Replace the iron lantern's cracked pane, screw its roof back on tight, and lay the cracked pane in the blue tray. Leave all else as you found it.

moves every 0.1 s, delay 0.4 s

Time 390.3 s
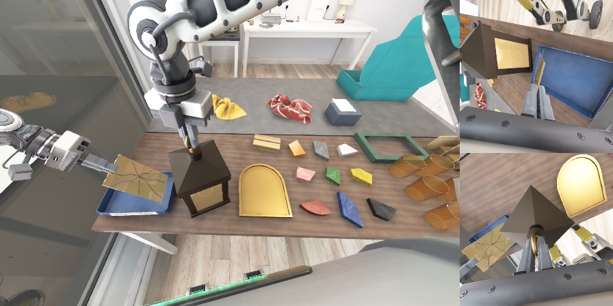C550 R477571312500600500596500473006e545492307 L418596309564576503424564497003e374530240 E489550

R500500500500439500516
R500500500500439500500
R500500500500439500500e503510505
R500500500500439500500
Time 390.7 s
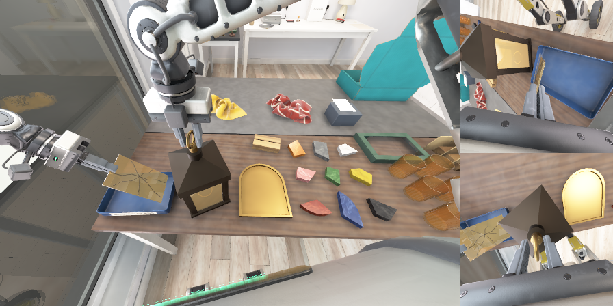C550 R477571312500600500600500508042e546495309 L418596309564576503424564497003e374530240 E489550

R500500500500439500500
R500500500500439500500
R500500500500440500500
R500501500500440500500
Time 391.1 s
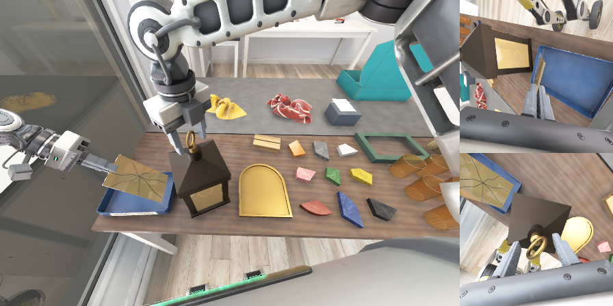C550 R477571312500600500565500576058e548501312 L418596309564576503424564497003e374530240 E489550

R500501500500439500472e502509503
R500500500500439500500
R500499500500447500460
R500500500500489500470
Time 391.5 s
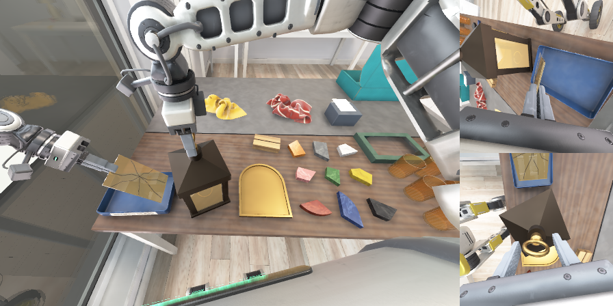C550 R477571312500600500470500595058e549507314 L418596309564576503424564497003e374531240 E489550

R500500500500534500500
R500500500500556500500e499489497
R500500500500561500500
R500500500500561500500
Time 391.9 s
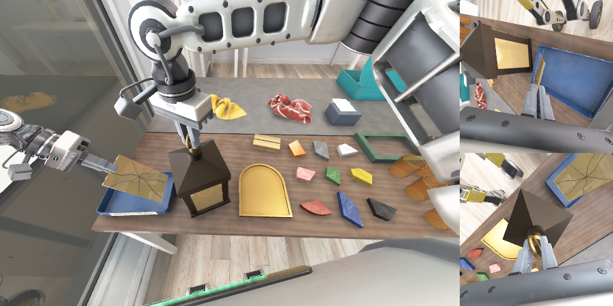C550 R477571312500600500408500540006e549511315 L418596309564576503424564497003e374530240 E489550

R500500500500561500500
R500500500500561500500e498486494
R500500500500561500500
R500500500500561500500
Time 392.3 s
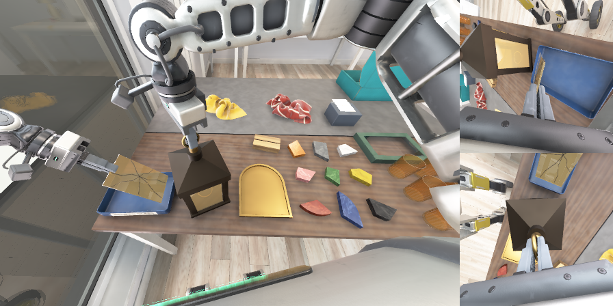C550 R477571312500600500452500588006e549508315 L418596309564576503424564497003e374531240 E489550

R500500500500561500500
R500500500500561500500
R500500500500561500500e496484492
R500500500500561500500
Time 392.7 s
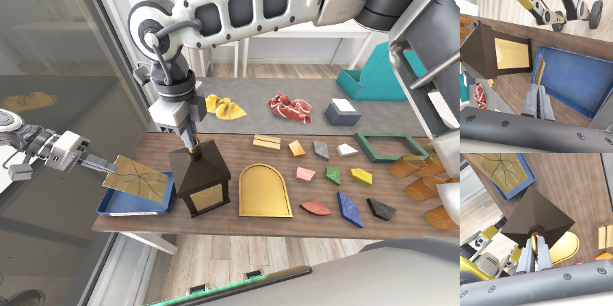C550 R477571312500600500539500592006e548502312 L418596309564576503424564497003e374531240 E489550

R500500500500552500540
R500500500500511500540
R500500500500466500534
R500500500500444500500
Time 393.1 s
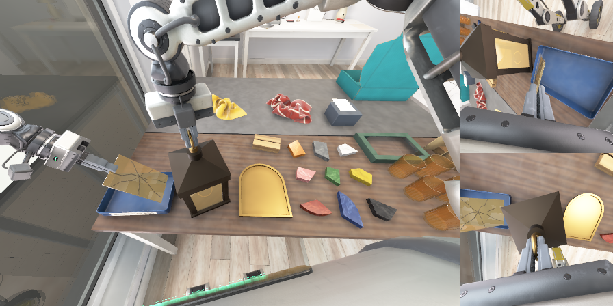C550 R477571312500600500596500527006e547497310 L418596309564576503424564497003e374531240 E489550

R500500500500439500500
R500500500500439500500e504512506
R500500500500439500500
R500500500500439500500
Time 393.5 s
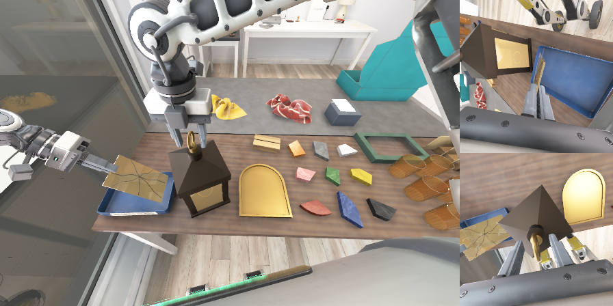C550 R477571312500600500600500508048e547496309 L418596309564576503424564497003e374531240 E489550

R500501500500439500500
R500500501500440501500
R501500500500440501500e503508503
R501500500500439500500
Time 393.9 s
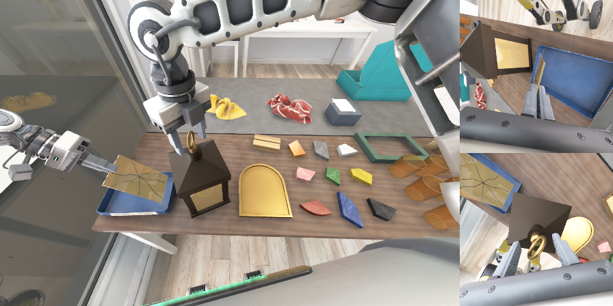C550 R477571312500600500556500583058e548501312 L418596309564576503424564497003e374531240 E489550

R500500500501439500472
R499500500500439500500
R500500500500447500460
R500500500500489500470
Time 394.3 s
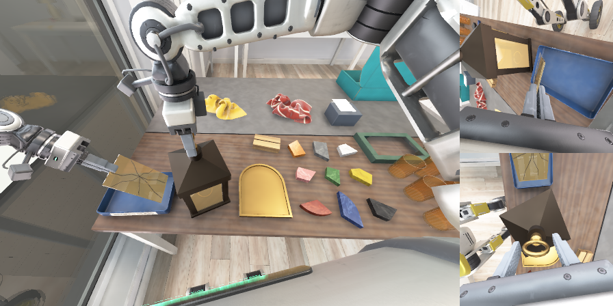C550 R477571312500600500470500595058e549507314 L418596309564576503424564497003e374531240 E489550

R500500500500534500500
R500500500500557500500e499487496
R500500500500561500500
R500500500500561500500
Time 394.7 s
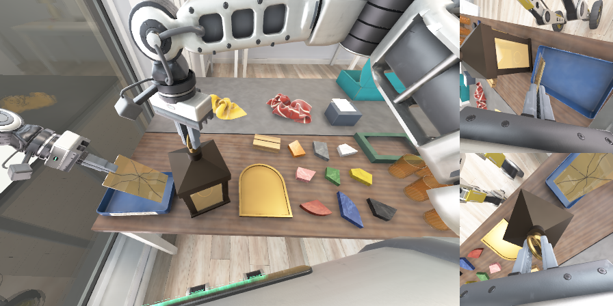C550 R477571312500600500408500540013e549511316 L418596309564576503424564497003e374530240 E489550

R500500500500561500500
R500500500500561500500
R500500500500561500500e497486494
R500500500500561500500
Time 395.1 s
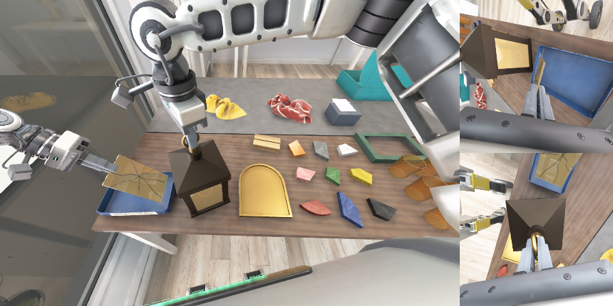C550 R477571312500600500443500582007e549507315 L418596309564576503424564497003e374530240 E489550

R500500500500561500500
R500500500500561500500
R500500500500561500500
R500500500500561500500e495484491
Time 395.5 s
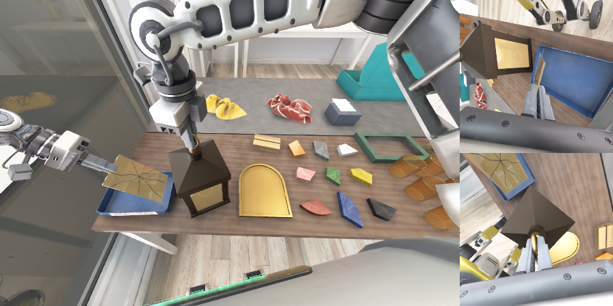C550 R477571312500600500539500592007e548503313 L418596309564576503424564497003e374531240 E489550

R500500500500552500540
R500500500500511500540
R500500500500466500540
R500500501500444500516
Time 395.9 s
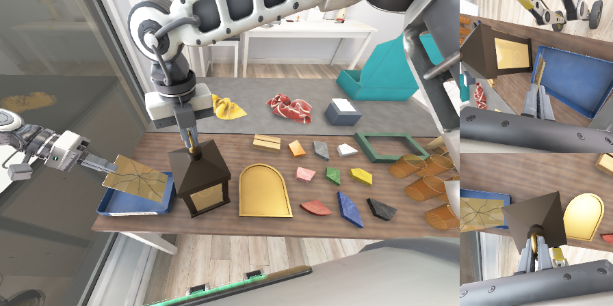C550 R477571312500600500596500527007e547497310 L418596309564576503424564497003e374530240 E489550

R500500501500439500500
R500500500500439500500e503513507
R500500500500439500500
R500500500500439500500
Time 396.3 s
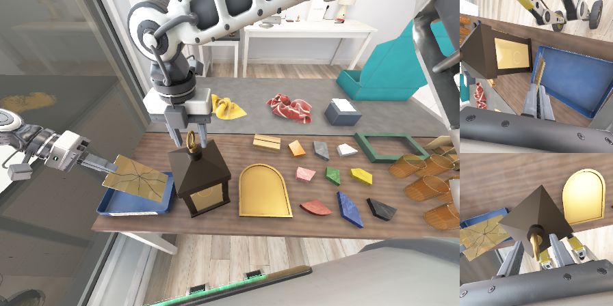C550 R477571312500600500600500498048e547496309 L418596309564576503424565497003e374530240 E489550

R500501500500439500500
R500500500500440500500e502510504
R501500500500440500500
R500500500500439500500
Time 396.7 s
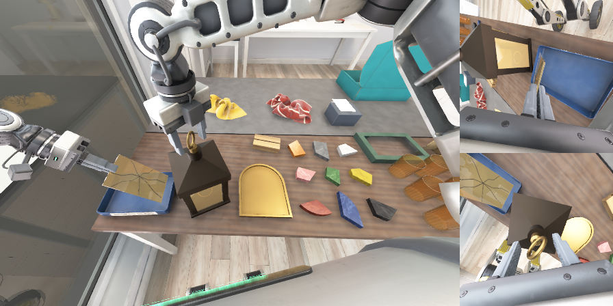C550 R477571312500600500556500583058e548502312 L418596309564576503424564497003e374531240 E489550

R500501500500439500472
R500500500500439500500
R500500499500443500500e501507502
R500500500500464500500
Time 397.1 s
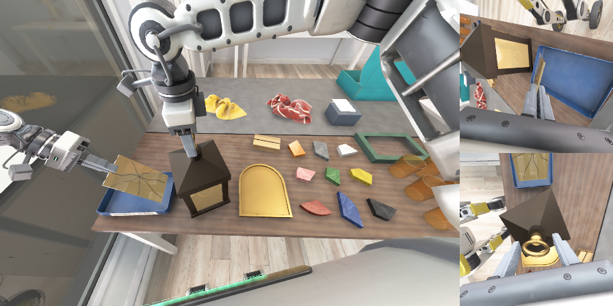C550 R477571312500600500470500595058e549507314 L418596309564576503424564497003e374531240 E489550

R500500500500487500500
hold
hold
hold
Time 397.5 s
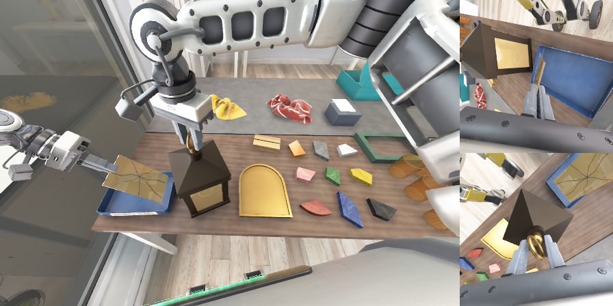C550 R477571312500600500407500538030e549512316 L418596309564576503424564497003e374531240 E489550

hold
R500500500500525500470
R500500500500550500500
R500500500500560500500
R500500500500560500500e499487496
R500500500500560500500
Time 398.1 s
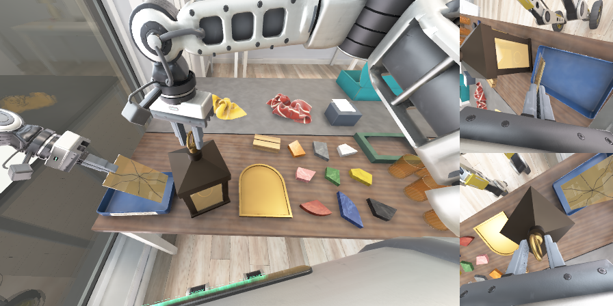C550 R477571312500600500404500527030e549512316 L418596309564576503424564497003e374531240 E489550

R500500500500561500500
R500500500500561500500
R500500500500561500500
R500500500500561500500e497486494
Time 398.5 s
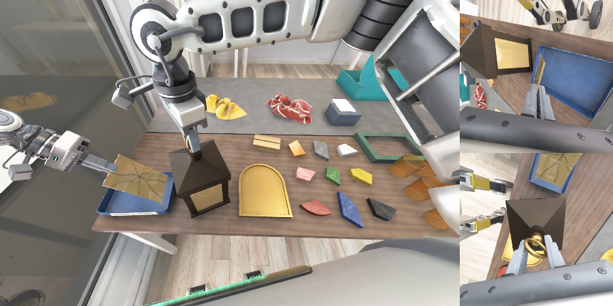C550 R477571312500600500452500588030e549508315 L418596309564576503424564497003e374531240 E489550

R500500500500561500500
R500500500500561500500
R500500500500561500500
R500500500500561500500e495484491
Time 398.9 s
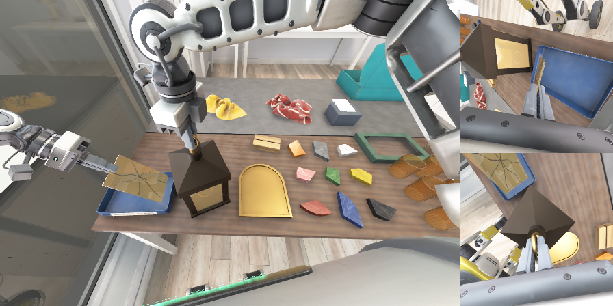C550 R477571312500600500528500596007e549504313 L418596309564576503424564497003e374531240 E489550

R500500500500552500540
R500500500500511500540
R500500500500466500540
R500500500500444500513
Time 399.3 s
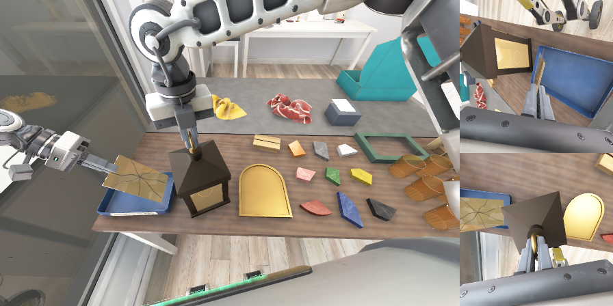C550 R477571312500600500596500527007e547498310 L418596309564576503424564497003e374531240 E489550

R500500501500440500500
R500500500500439500500
R500500500500439500500e503511505
R500500500500439500500
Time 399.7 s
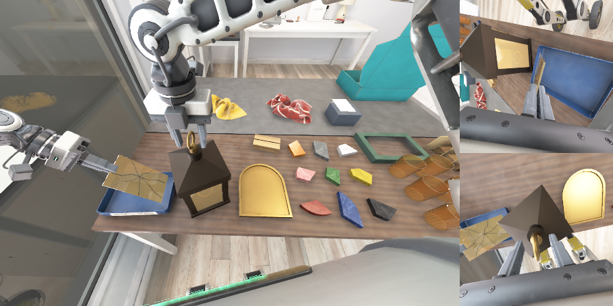C550 R477571312500600500600500498047e547496309 L418596309564576503424565497003e374531240 E489550

R500500500500439500500
R500501500500439500500
R501500500500439500500
R501500500500439500500e502508503
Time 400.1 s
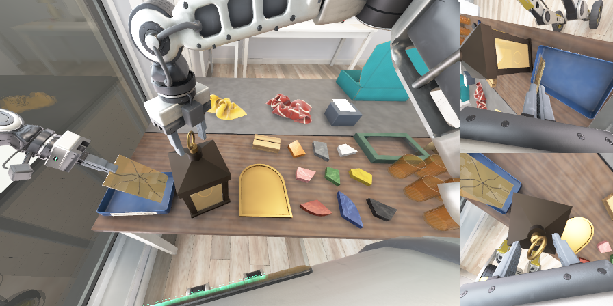C550 R477571312500600500556500583058e548502312 L418596309564576503424564497003e374531240 E489550

R500500500500440500472
R500500500500440500500
R499500500500447500460
R500500500500489500470
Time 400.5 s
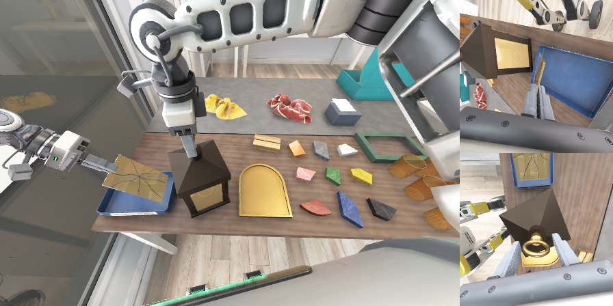C550 R477571312500600500470500595058e549508315 L418596309564576503424564497003e374531240 E489550

R500500500500534500500
R500500500500556500500e500490497
R500500500500560500500
R500500500500561500500
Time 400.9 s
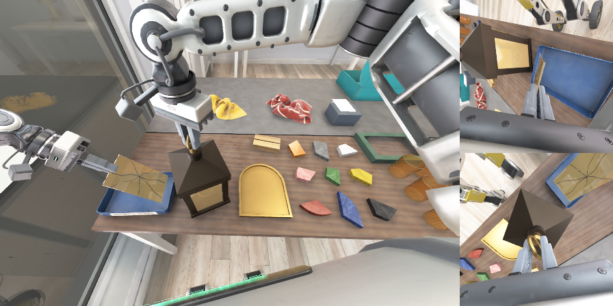C550 R477571312500600500408500540006e549512316 L418596309564576503424564497003e374531240 E489550

R500500500500561500500e499486495
R500500500500561500500
R500500500500561500500
R500500500500561500500
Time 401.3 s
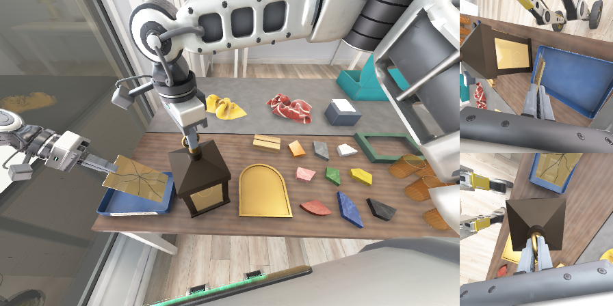C550 R477571312500600500452500588007e549509315 L418596309564576503424564497003e374531240 E489550

R500500500500561500500
R500500500500561500500e497485493
R500500500500561500500
R500500500500561500500
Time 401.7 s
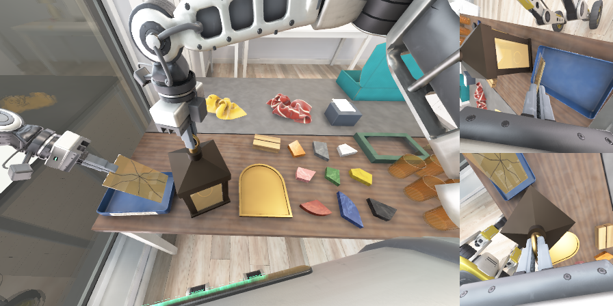C550 R477571312500600500538500592007e548503313 L418596309564576503424564497003e374531240 E489550

R500500500500553500540
R500500500500511500540
R500500500500466500540
R500500500500444500516
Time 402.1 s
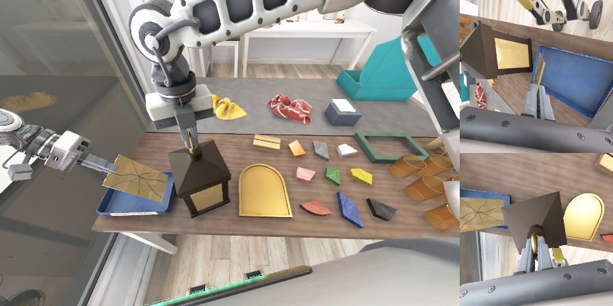C550 R477571312500600500596500527007e547498310 L418596309564576503424564497003e374531240 E489550

R500500501500439500500e504512506
R500500500500439500500
R500500500500439500500
R500500500500439500500
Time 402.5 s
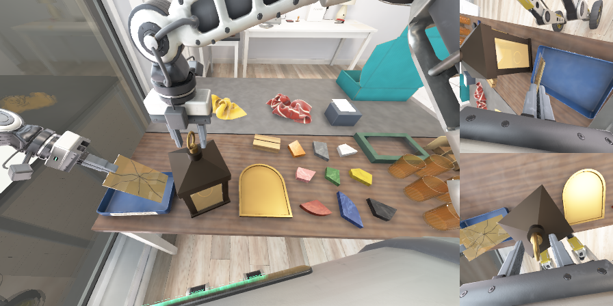C550 R477571312500600500600500498047e547497310 L418596309564576503424565497003e374531240 E489550

R500500500500439500500
R500500500500439500500
R500500500500439500500e501508503
R500500500500440500500
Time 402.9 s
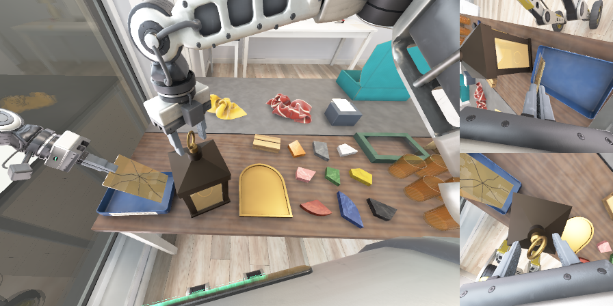C550 R477571312500600500556500583058e548502312 L418596309564576503424564497003e374530240 E489550

R500500500500440500472
R501501500500439500500
R500500500500447500462
R500500500500486500500
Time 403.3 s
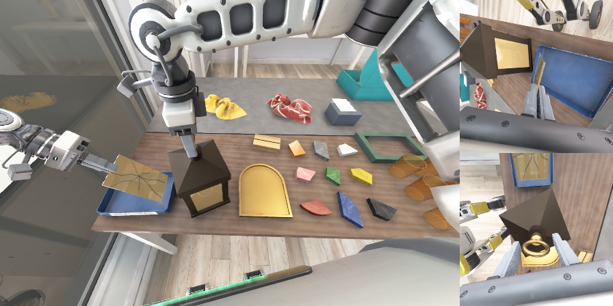C550 R477571312500600500469500595058e549508314 L418596309564576503424564497003e374530240 E489550

R500501499500528500500
R500501499500550500500e500489497
R500501499500554500500
R500501500500554500500
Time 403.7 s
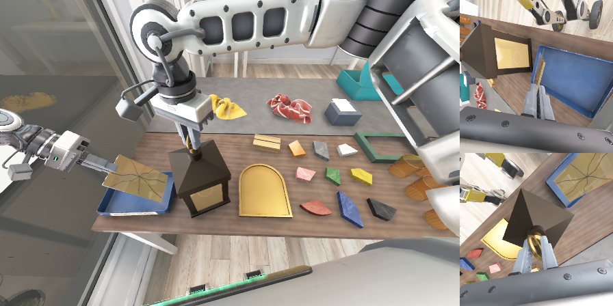C550 R477571312500600500408500540006e549512316 L418596309564576503424564497003e374531240 E489550

R500502500500554500500
R500502500500554500500
R499502500500554500500e498489496
R499503500500553500500
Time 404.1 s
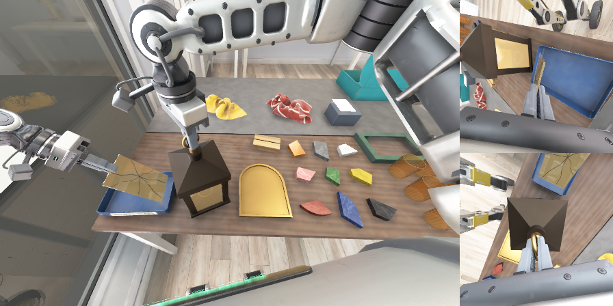C550 R477572312500600500444500583007e549509315 L418596309564576503424564497003e374531240 E489550

R500503500500553500500
R500503500500554500500 L500500500
R500503500500551500500
R500503500500532500500
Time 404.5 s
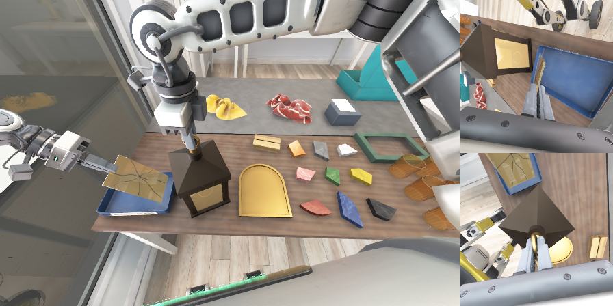C550 R477572312500600500511500599007e549505314 L418596309564576503424564497003e374531240 E489550

R500503501500512500500
hold
hold
R500503501500506500500
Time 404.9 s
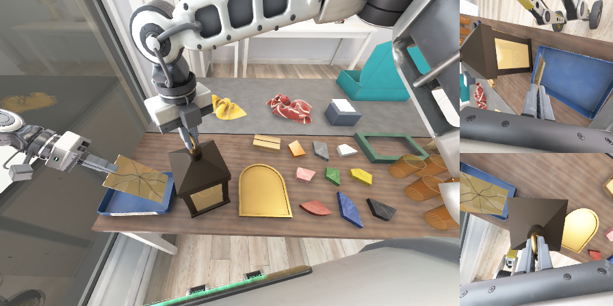C550 R477572312500600500578500563007e548501312 L418596309564576503424564497003e374531240 E489550

R500504500500513500500e498495497
R500504500500515500500
R500504501500516500500
R500503501500516500500
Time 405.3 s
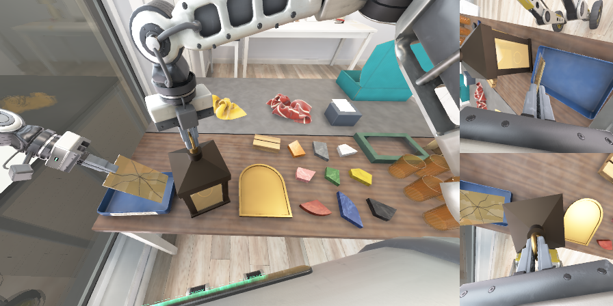C550 R477572312500600500589500546007e548500312 L418596309564576503424564497003e374531240 E489550

R500503501500515500500
R500503501500511500500
R500503501500507500500
R500503501500506500500
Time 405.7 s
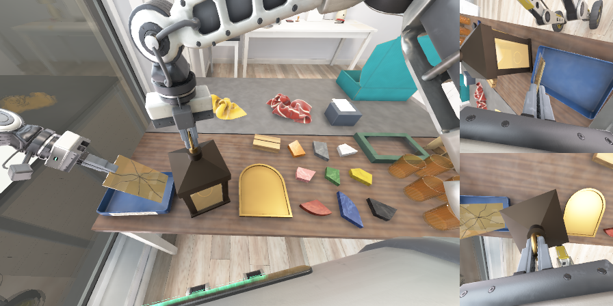C550 R477571312500600500595500530007e547498311 L418596309564576503424564497003e374531240 E489550

R500503501500506500500
R500503501500505500500
R500503501500505500500
R500503501500510500500
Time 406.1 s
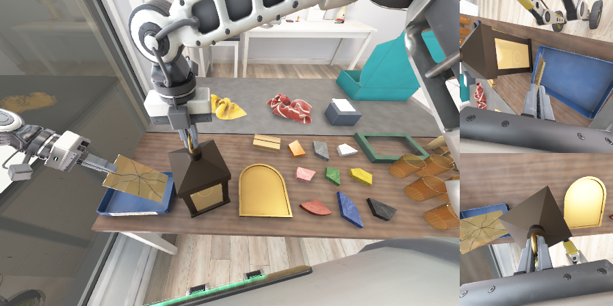C550 R477571312500600500600500510007e547497310 L418596309564576503424564497003e374531240 E489550

R500503501500513500500
R500503501500511500500
R500503501500508500500
R500503501500507500500
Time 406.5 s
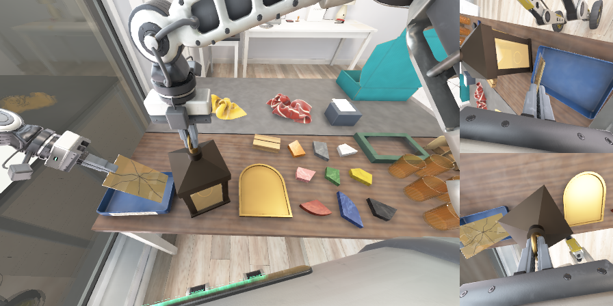C550 R477572312500600500600500501007e547496310 L418596309564576503424564497003e374531240 E489550

R500503501500506500500
R500503501500506500500
R500503501500506500500
R500500500500498500500
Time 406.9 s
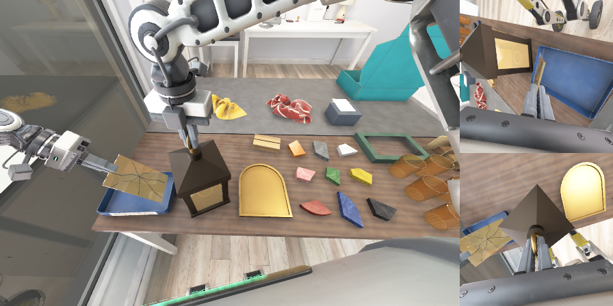C550 R477572312500600500599500486007e546495309 L418596309564576503424564497003e374531240 E489550

hold
hold
hold
hold
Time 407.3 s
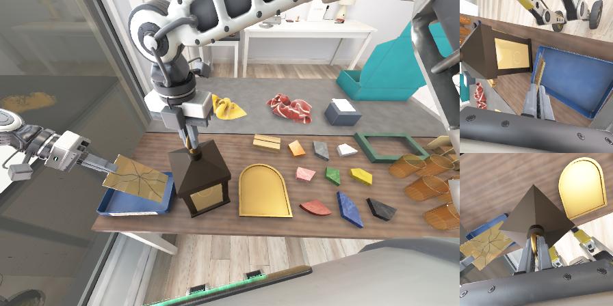C550 R477572312500600500598500479007e546495309 L418596309564576503424564497003e374531240 E489550

R500499500500499500533
R500498500
hold
R500497501
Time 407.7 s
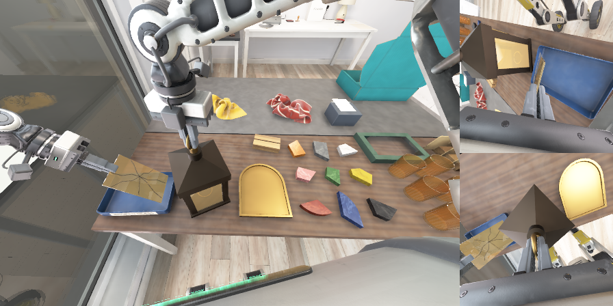C550 R477571312500600500598500481007e546495309 L418596309564576503424564497003e374530240 E489550

R500487501
R500475500
R501465499
R503460501500500500508
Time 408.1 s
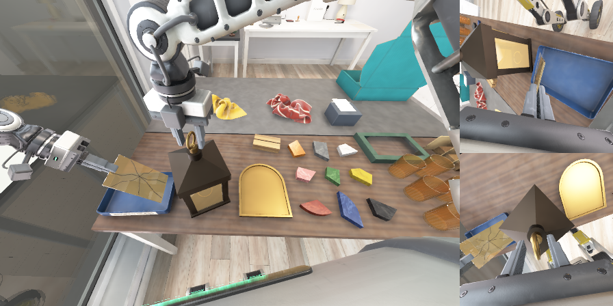C550 R477571312500600500598500482040e546495309 L418596309564576503424564497003e374530240 E489550

R513463504
R526470508500500500520
R540478513
R550486516
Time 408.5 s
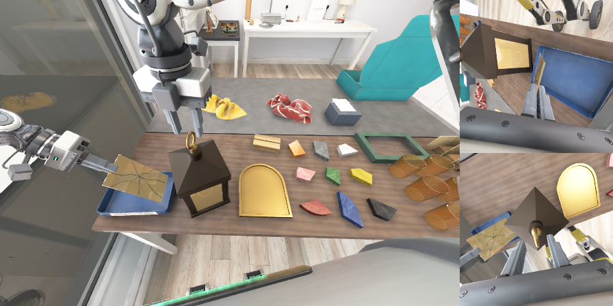C550 R478559312500600500598500482040e548491307 L418596309564576503424565497003e374530240 E489550

R551496516
R545503515
R531508511
R518511506e514504498
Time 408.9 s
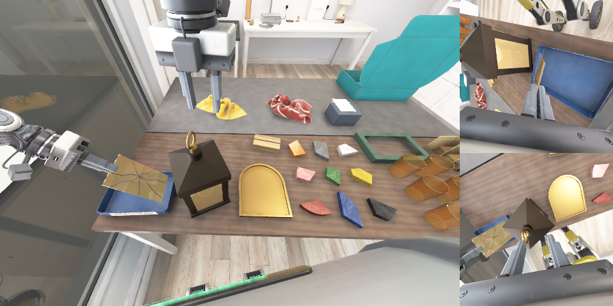C550 R490547317500600500598500482048e559487304 L418596309565576503424565497003e374531240 E489550

R508508502
hold
R500500500
hold
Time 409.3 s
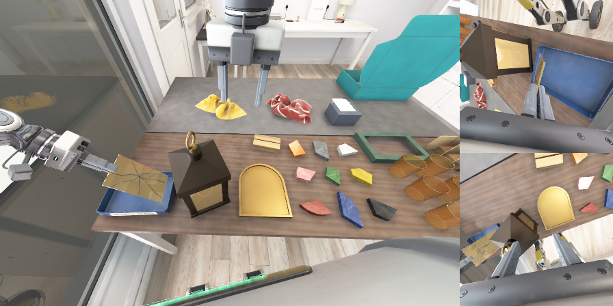C550 R507549322499600500598501482060e576491303 L418596309564576503424564497003e374531240 E489550

L501502500
L505511500
L508521501
L506524500
L502520500
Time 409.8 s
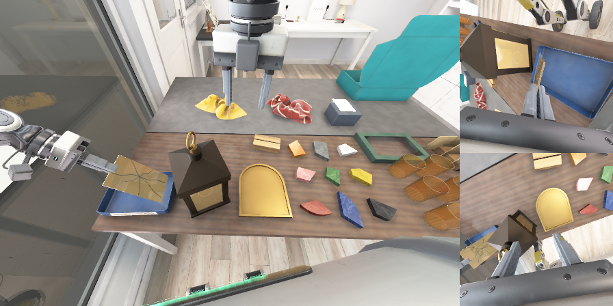C550 R508550322500600500598500482060e578491302 L418596309564576503424564497003e374531240 E489550

L500512500
L501504500500499500520
L507500500
L512500500500500500538
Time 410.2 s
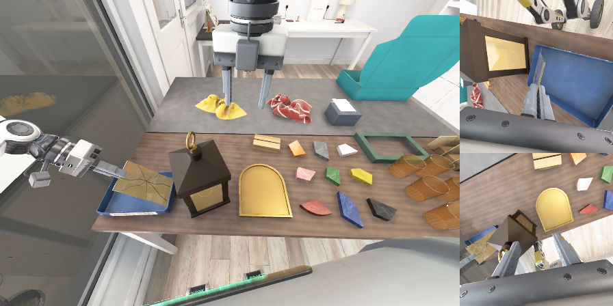C550 R508550322500600500598500482060e577491302 L420604309565576503424565497003e375533242 E489550

L508505501
L501510500500500500525
L496514500
L494516500500500500525
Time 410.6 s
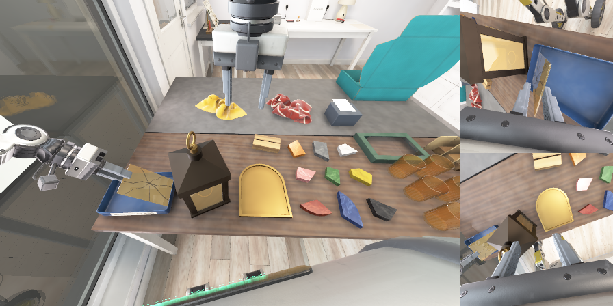C550 R508550322500600500598500482060e577491303 L422606310565576503424565496023e375534243 E489550

L495518500
L496518500500500500515e503504507
L497518500
L496518500
